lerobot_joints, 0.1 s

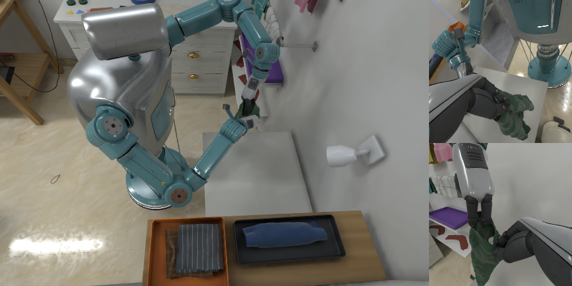R joints 56 17 -48 105 55 -68 51, 475 69 303, -27 59 -77, 91 42 1, 0, tips 16 41 125, 23 52 126, 4 48 125. L joints -59 146 70 94 124 -71 -52, 472 142 352, 7 30 -95, 22 93 31, 0, tips 15 -45 124, 25 -51 126, 4 -48 126. Torso joints 299. Base. Camera 427 -540 1079, -5 51 -86, 97 23 8
{"right_j1.pos": 56.1, "right_j2.pos": 17.2, "right_j3.pos": -48.2, "right_j4.pos": 104.9, "right_j5.pos": 55.4, "right_j6.pos": -67.7, "right_j7.pos": 51.5, "right_grip.pos": 0, "right_thumb_x.pos": 16.2, "right_thumb_y.pos": 40.8, "right_thumb_z.pos": 124.8, "right_index_x.pos": 22.7, "right_index_y.pos": 52.4, "right_index_z.pos": 126.3, "right_middle_x.pos": 4.3, "right_middle_y.pos": 48.2, "right_middle_z.pos": 124.5, "left_j1.pos": -58.7, "left_j2.pos": 145.5, "left_j3.pos": 70.2, "left_j4.pos": 94.1, "left_j5.pos": 123.8, "left_j6.pos": -70.6, "left_j7.pos": -51.6, "left_grip.pos": 0, "left_thumb_x.pos": 14.8, "left_thumb_y.pos": -44.5, "left_thumb_z.pos": 123.8, "left_index_x.pos": 24.6, "left_index_y.pos": -50.7, "left_index_z.pos": 125.9, "left_middle_x.pos": 3.6, "left_middle_y.pos": -47.7, "left_middle_z.pos": 125.9, "t1.pos": 298.5, "forward.pos": 0.0, "left.pos": 0.0, "turn_left.pos": 0.0}

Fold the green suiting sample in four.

{"right_j1.pos": 56.0, "right_j2.pos": 17.5, "right_j3.pos": -48.1, "right_j4.pos": 104.7, "right_j5.pos": 55.7, "right_j6.pos": -67.7, "right_j7.pos": 51.1, "right_grip.pos": 0, "right_thumb_x.pos": 16.7, "right_thumb_y.pos": 59.5, "right_thumb_z.pos": 117.4, "right_index_x.pos": 19.7, "right_index_y.pos": 37.1, "right_index_z.pos": 120.7, "right_middle_x.pos": 4.7, "right_middle_y.pos": 43.2, "right_middle_z.pos": 122.0, "left_j1.pos": -58.6, "left_j2.pos": 145.4, "left_j3.pos": 70.1, "left_j4.pos": 94.0, "left_j5.pos": 123.8, "left_j6.pos": -71.2, "left_j7.pos": -51.8, "left_grip.pos": 0, "left_thumb_x.pos": 16.8, "left_thumb_y.pos": -60.2, "left_thumb_z.pos": 116.5, "left_index_x.pos": 19.9, "left_index_y.pos": -36.8, "left_index_z.pos": 119.8, "left_middle_x.pos": 4.6, "left_middle_y.pos": -40.7, "left_middle_z.pos": 121.4, "t1.pos": 298.5, "forward.pos": -0.1, "left.pos": 0.1, "turn_left.pos": 0.0}
